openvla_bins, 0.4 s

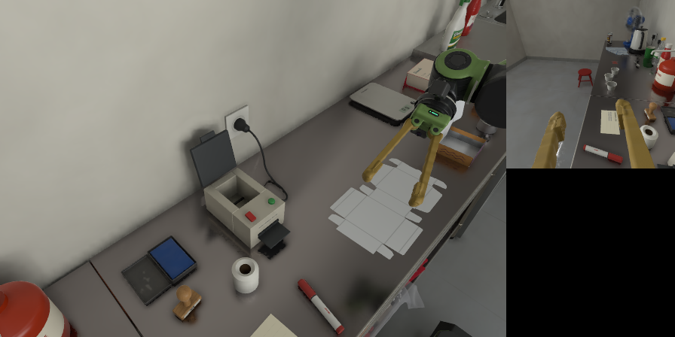R 240 30 603, -54 81 -24, -84 -48 26, 70. Camera 1631, -1 -73 -69

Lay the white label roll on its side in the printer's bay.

94 157 132 182 111 117 186
